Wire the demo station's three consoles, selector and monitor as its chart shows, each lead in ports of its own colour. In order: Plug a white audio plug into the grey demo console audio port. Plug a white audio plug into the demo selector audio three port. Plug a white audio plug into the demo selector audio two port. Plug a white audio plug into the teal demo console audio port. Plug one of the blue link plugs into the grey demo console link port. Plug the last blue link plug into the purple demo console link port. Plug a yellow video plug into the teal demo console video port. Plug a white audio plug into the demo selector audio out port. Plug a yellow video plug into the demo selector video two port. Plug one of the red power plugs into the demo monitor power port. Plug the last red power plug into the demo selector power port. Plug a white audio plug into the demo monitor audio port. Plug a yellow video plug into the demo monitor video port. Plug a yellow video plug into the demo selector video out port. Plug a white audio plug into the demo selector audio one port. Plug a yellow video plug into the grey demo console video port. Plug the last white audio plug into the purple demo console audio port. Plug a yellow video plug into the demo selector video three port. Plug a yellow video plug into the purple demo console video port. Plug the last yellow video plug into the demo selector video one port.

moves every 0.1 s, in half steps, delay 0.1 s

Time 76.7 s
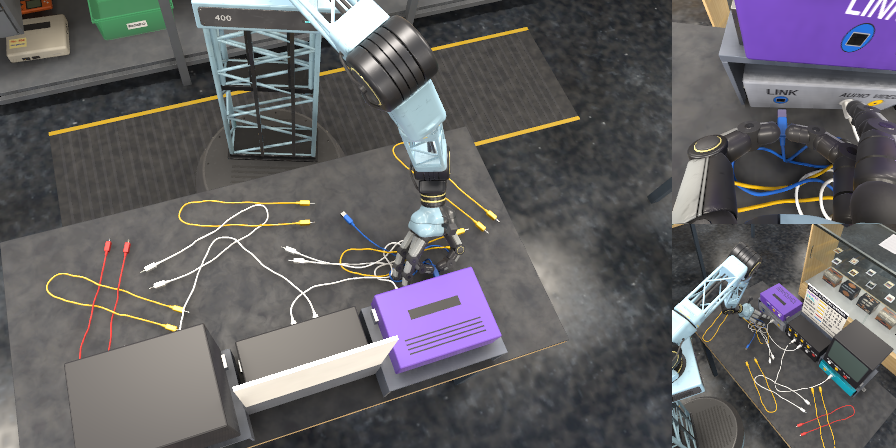C565 R586832369511566426403490477005t500483659i530592677m500512661r470592677e538679406

Rt500514491m500478486
Rt500515491i500510495r500509496
Ri500521488r500520489
Ri500520488r500520488
Ri500520487m500477486r500520487
Ri500514489r500517488
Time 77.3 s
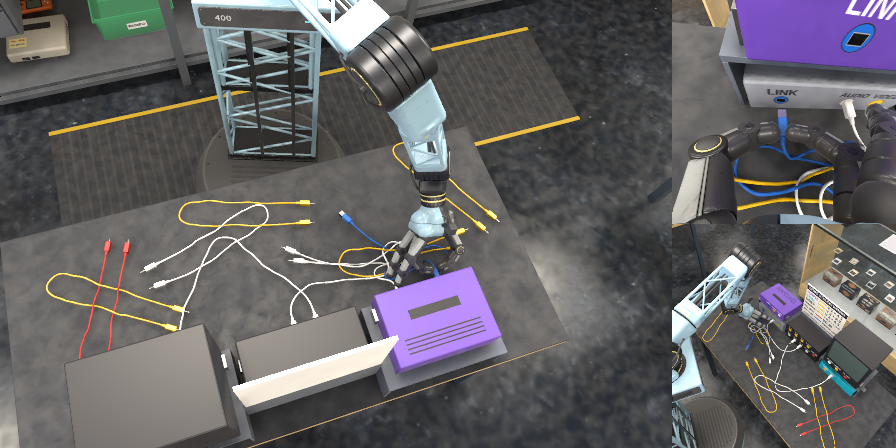C565 R586832369511566426403490477005t500483659i530612666m500512661r470609668e538679406

Ri500511491r500513490
Rt500514491m500477485r500511491
Ri500506495
hold
hold
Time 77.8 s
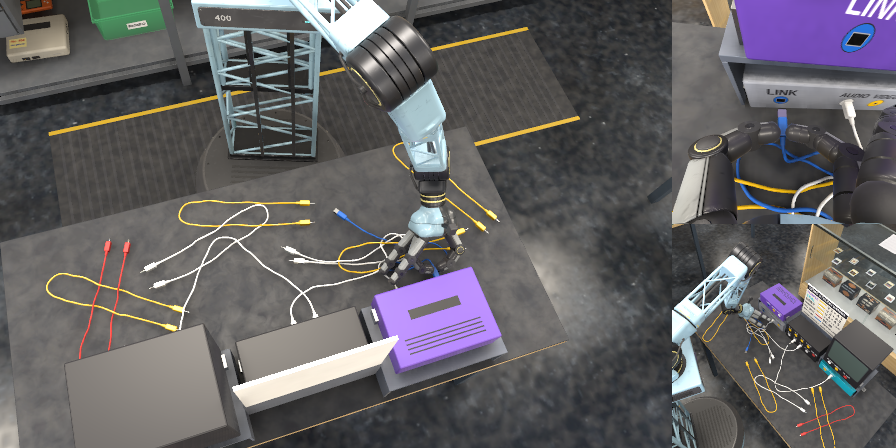C565 R586832369511566426403490476005t500484659i530624657m500512661r470626656e538679406

hold
hold
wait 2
R502502492497498490500
R504504484493496483500
R503506485495498487500
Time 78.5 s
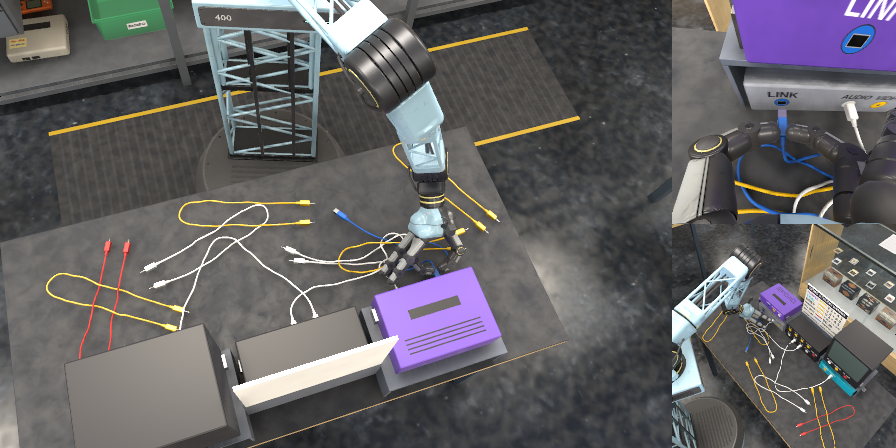C565 R586832367515564425403494476005t500484659i530627655m500512661r470627655e537680405

R502504492
R503502494
R500502493
R500502493
R502502492
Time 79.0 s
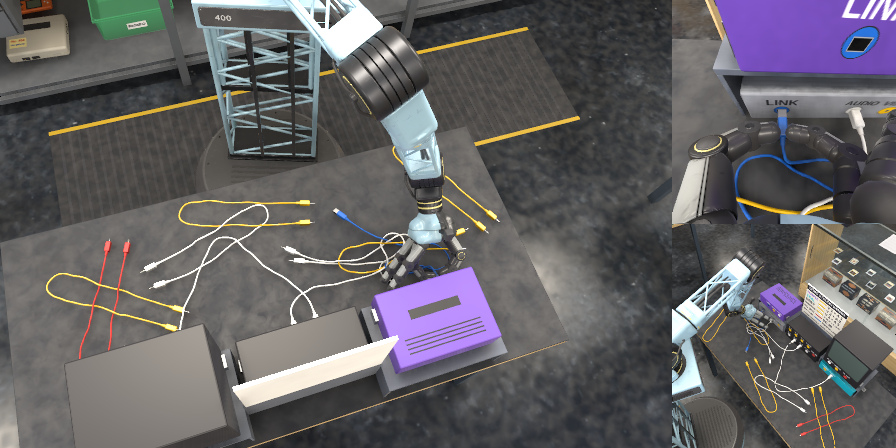C565 R587833364517562424403497475005t500484659i530627655m500512661r470627655e535682403

R504500491
R503500489
hold
R501502495
R501502495
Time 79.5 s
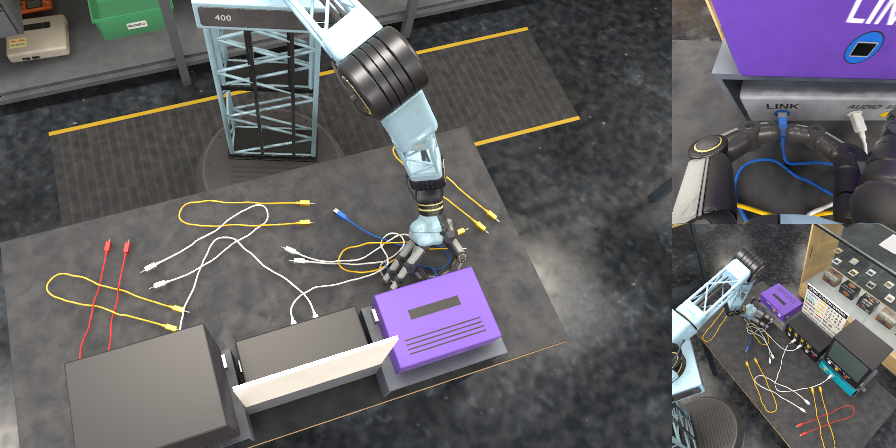C565 R588833363517562424403497475005t500483659i530627655m500512661r470627655e534683403

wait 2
Rt500499499i500498502m500503499r500497503
R501502495499500498500t500497499m500506499
Rt500497499i500498502m500507499r500496503
R500502500t500497499m500506500r500496503
R495502512498498501500m500502500
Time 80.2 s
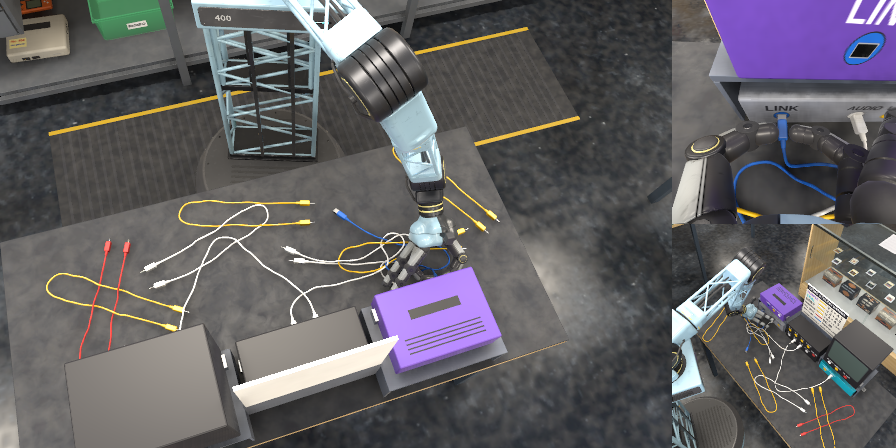C565 R588833362517562424403497476013t500481658i530625656m500517660r470625657e534683403

R493506523496498500500t500499500m500499500
R491508528495498499500t500500501
R491510528494500497500
R492506518r500501500
R498504508t500501500
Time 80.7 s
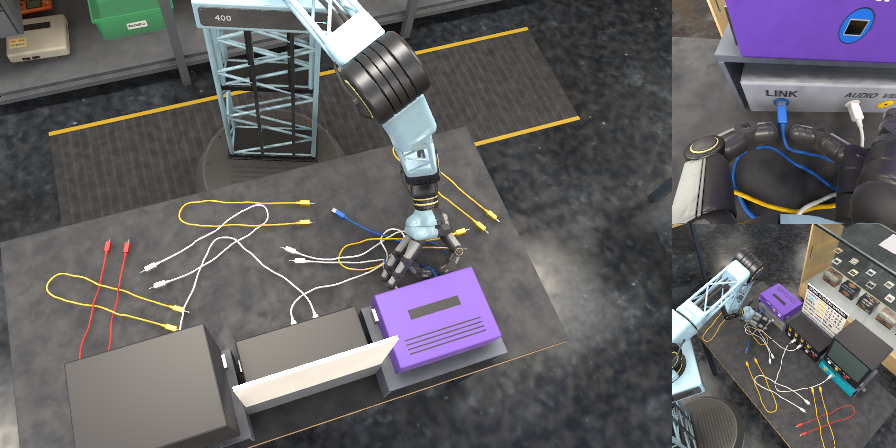C565 R586835368519559421403497475014t500480658i530625657m500517659r470623658e536685404

Rm500500501
hold
hold
Rt500501500m500499500r500500499
Rt500505500m500495500
Rr500501499
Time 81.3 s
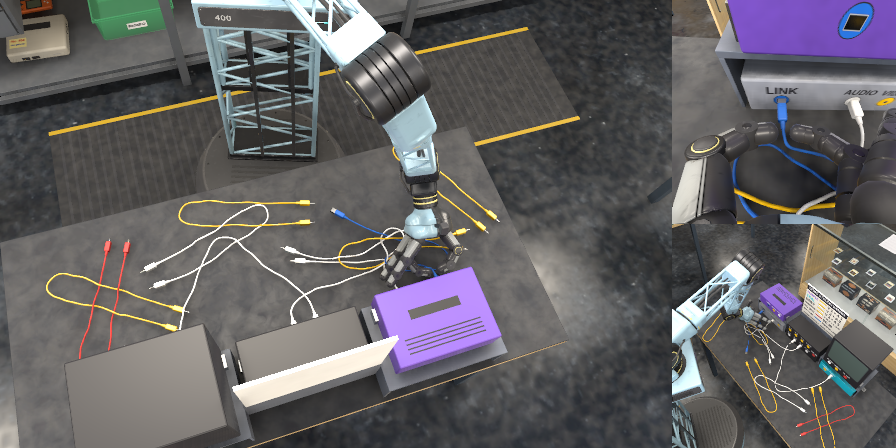C565 R586835368519559421403497475013t500481658i530625657m500517660r470623658e536686404

R500500500m500495500
R502500492503500501500t500504500m500495500
R505498485507500500500t500504500m500495500
R507498480505500501500t500504500m500495500
R505500476t500500499m500496498r500501499
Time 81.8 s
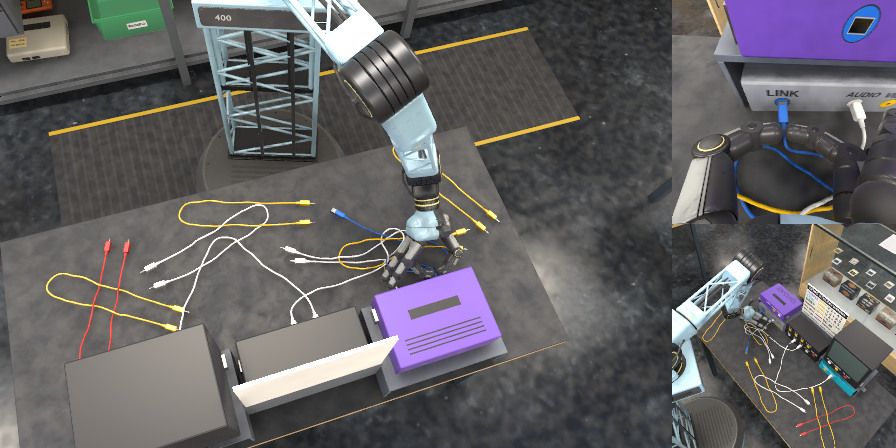C565 R587835367518561423403497475001t500487658i530625657m500511661r470623658e535685403

R505500476t500503498i500496503m500491495r500498502
R504500479t500507496i500492507m500486492r500494505
Rm500485492r500491508
R503500485t500508497i500492506r500491507
R499500491i500492506r500492506
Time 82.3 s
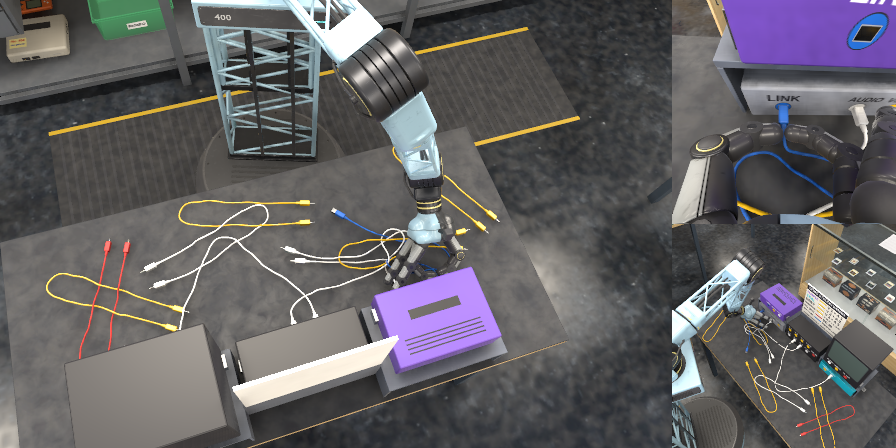C565 R587835365518562424403497475001t500487656i530618663m500511660r470619662e535684403

R496500500i500492506r500492506
R495500503i500492505
R496500505
hold
Rt500510495i500494503m500486491r500497502
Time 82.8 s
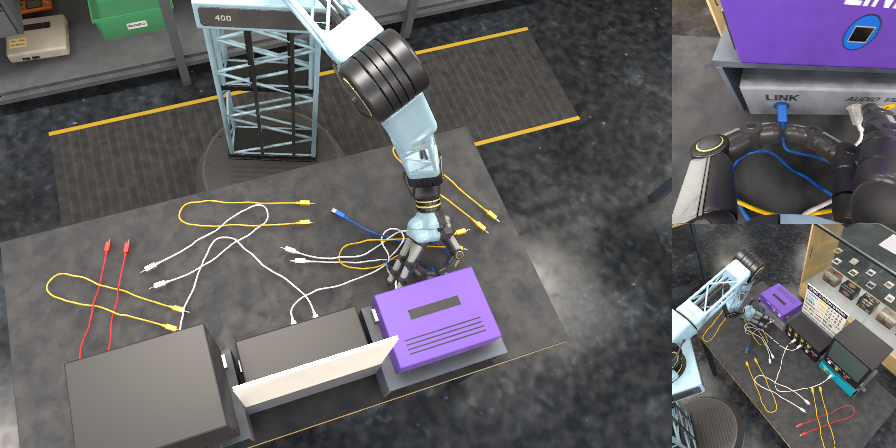C565 R587834366518562423403496475000t500486658i530606671m500509660r470611668e535684403

Ri500493504
hold
Ri500495502r500499501
Rt500505496i500504498m500493494r500502499
R499502503501502497500t500494500i500516490m500506498r500505496
Rt500488500i500520488m500515500r500513489
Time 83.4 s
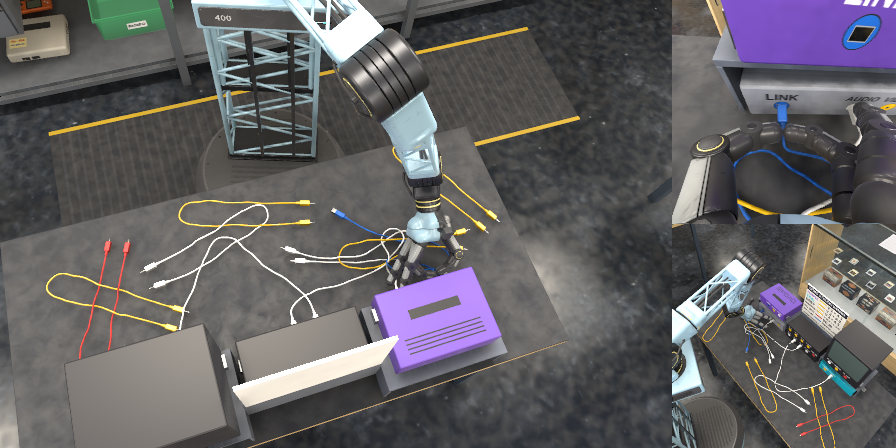C565 R587834366518562423403496475000t500486658i530599675m500509660r470611668e535684403

R499498505500500500500t500487501i500516489m500517501r500511491
R496488516500500500500t500490500i500513490m500512501r500511491
R493474527502504499500t500495499i500508493m500505500
R487454533508518502500m500501500r500501499
R480440537515534505500
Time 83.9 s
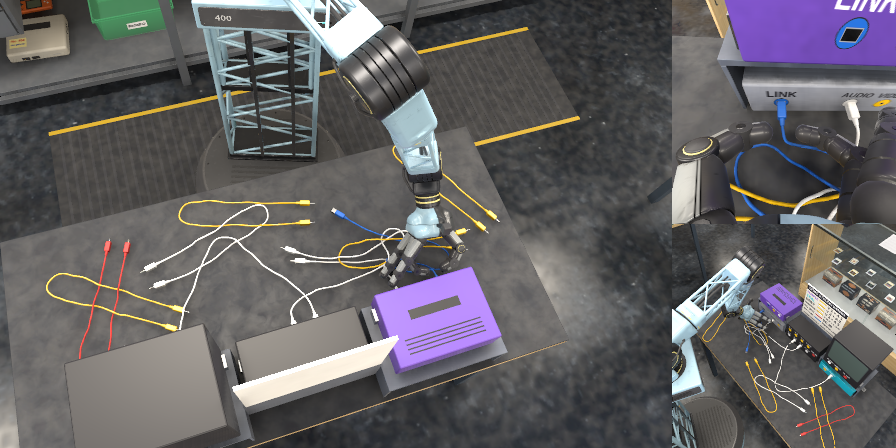C565 R586832369517562424403497476028t500474658i530623659m500525660r470625657e535681404

R477432536521546504500t500500501e471440498
R472432531524552505500e458444492
R466436525525558504500
R466440525525562499500
R462448527524564498500
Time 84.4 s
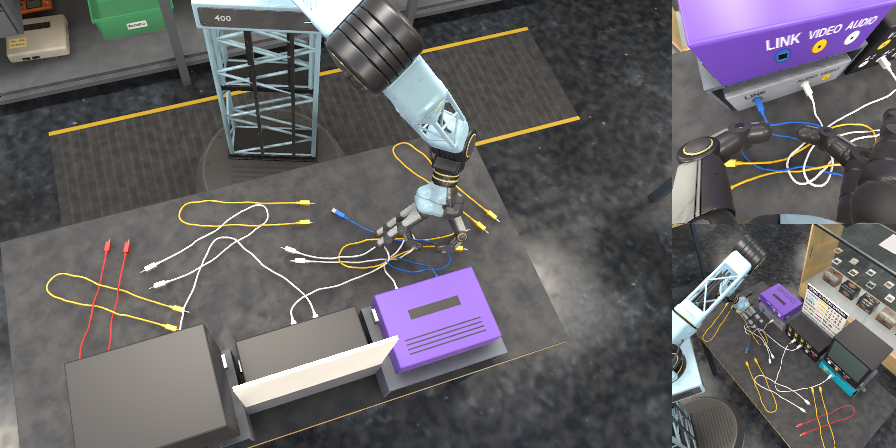C565 R578815377486575436401495516029t500473658i530625657m500525660r470623658e529665405

R453458527520564498500
R448470530515564498500
R447480533512566497500
R443490533510566501500
R440498533505566504500
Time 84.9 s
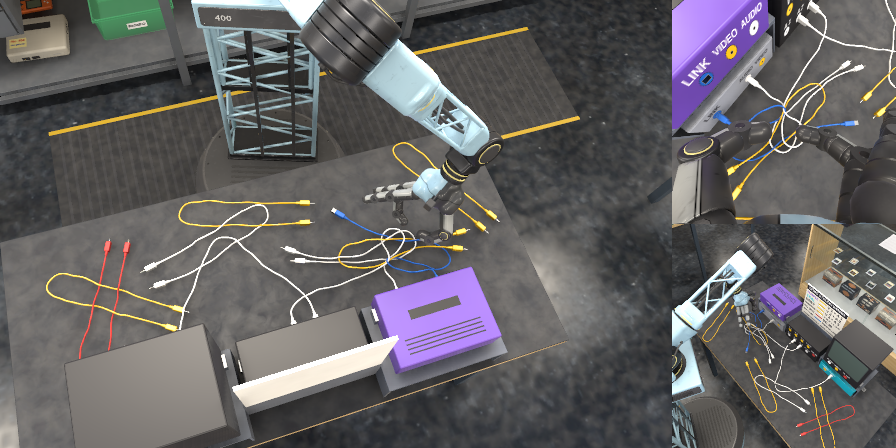C565 R565805386460584465427493567028t500473658i530625657m500525660r470623658e518658402

R441510534502566508500
R441518534501566513500
R443530533501566518500
R445542532502564520500e489572474
R449558528504562523500e490592471
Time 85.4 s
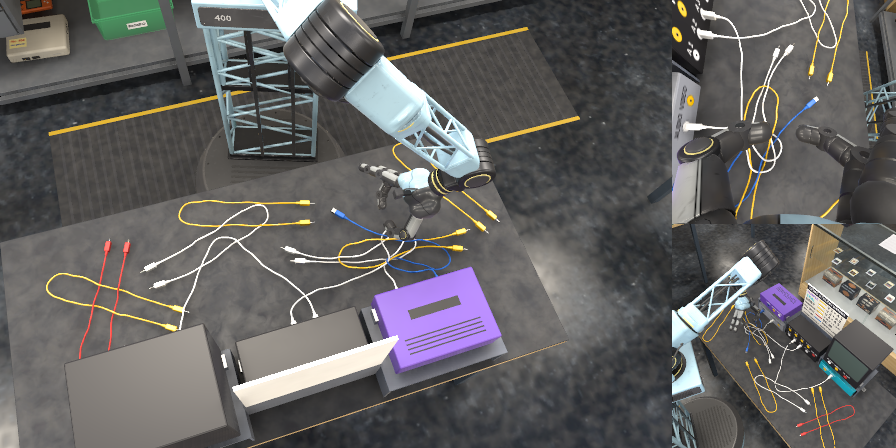C565 R549808395441581496478489597028t500473658i530625657m500525660r470623658e513664398

R451570524506562526500e494606474
R455576522508556525500e490614476
R459578521509548523500e483612480
R464568518507534517500e474600483
R471554514505520509500e471578487
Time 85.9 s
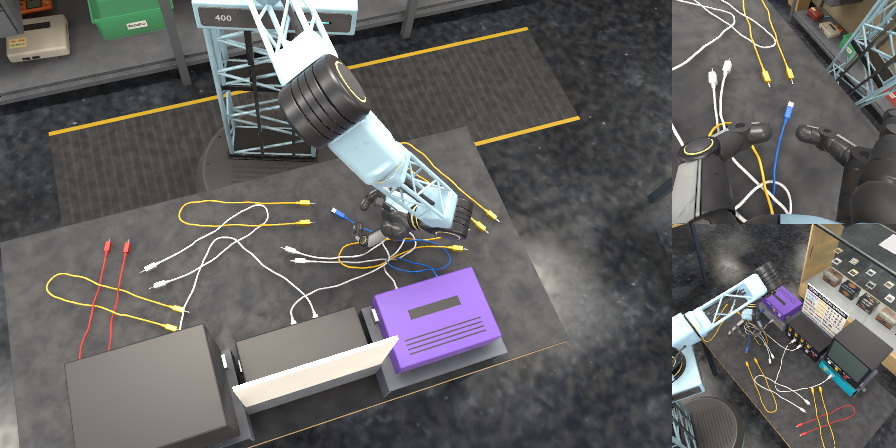C565 R536825402433566534533485593028t500473658i530625657m500525660r470623658e510689392

R483532510502508503500
R494514506
R499502503
hold
R499500503499500498500
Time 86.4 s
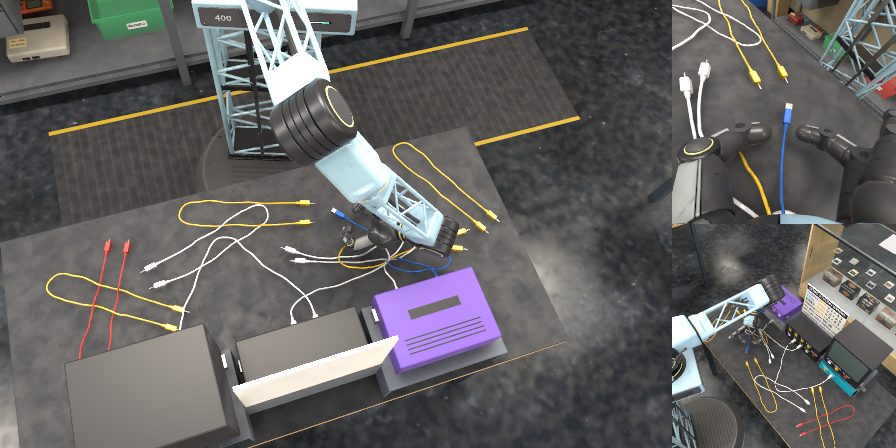C565 R533832404434562542543485589028t500473658i530625657m500525660r470623658e507699390

R495500507492508486500
R487498514483518471500
R480496517478524462500
R481498518477524460500
R487506514484518472500
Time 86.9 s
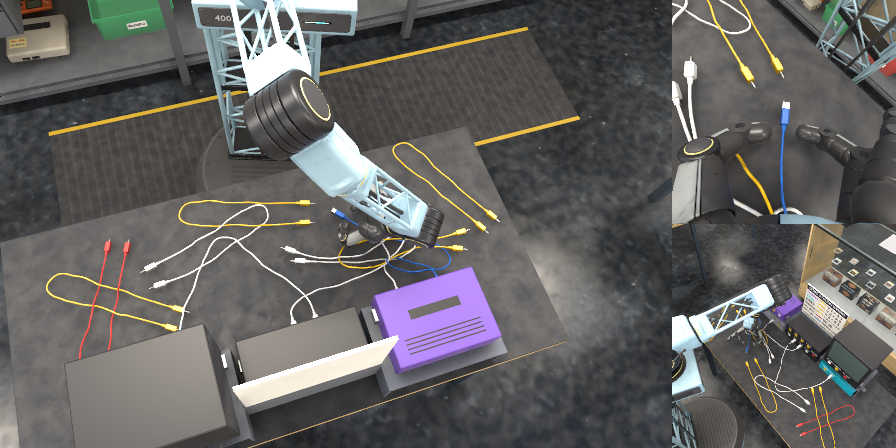C565 R530833406450576541549486586028t500473658i530625657m500525660r470623658e494689387

R494514510494508485500
R497514506
hold
hold
R499502503
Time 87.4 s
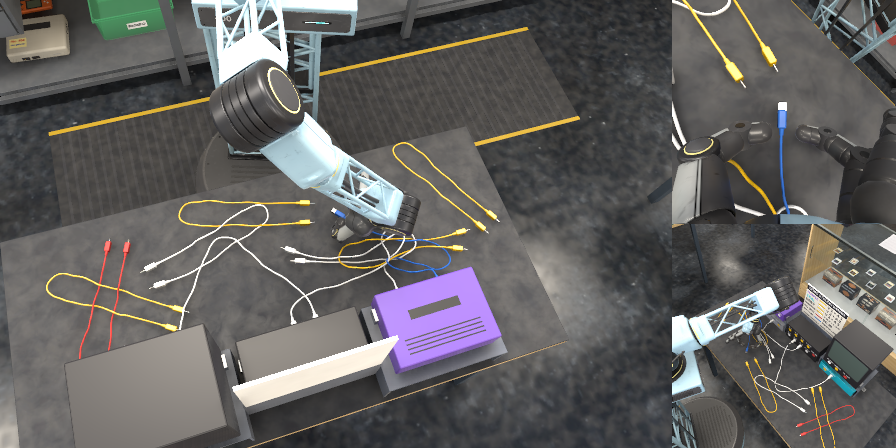C565 R529835409463585538554486583028t500473658i530625657m500525660r470623658e484684387

hold
hold
R501504502511496519500
R503508501523492535500
R508512502526490540500
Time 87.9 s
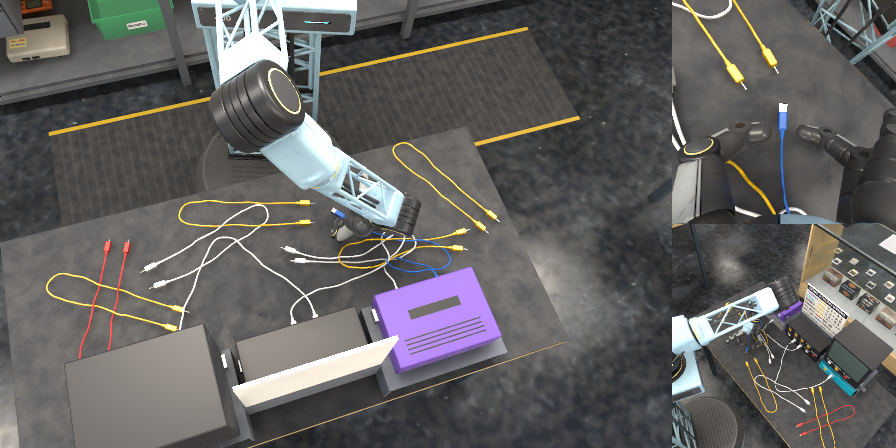C565 R528835409459582540553486583028t500473658i530625657m500525660r470623658e487686387

R505512504523490535500
R499508505513494522500
R499504503
hold
R499500503
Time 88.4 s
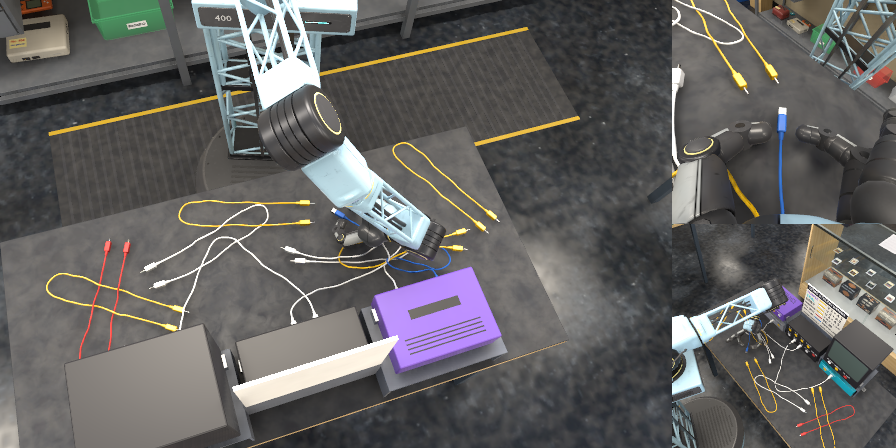C565 R529837409439562549552485584028t500473658i530625657m500525660r470623658e502701389

R498500504t500502500m500498500
R490502506t500505500m500495500
R484502509
R488508507t500504500m500495500
R495514503t500503500m500495500
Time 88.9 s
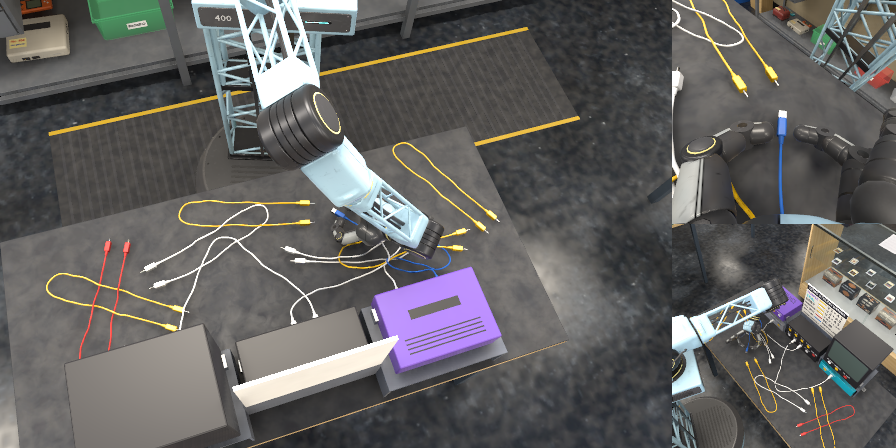C565 R528837410439562549552485584022t500476658i530625657m500521660r470623658e501701388

R499518503t500503500m500495500
R499514503t500503499m500495500
R499508503t500504499m500495500
Rt500504500m500495500
Rt500504500m500499500
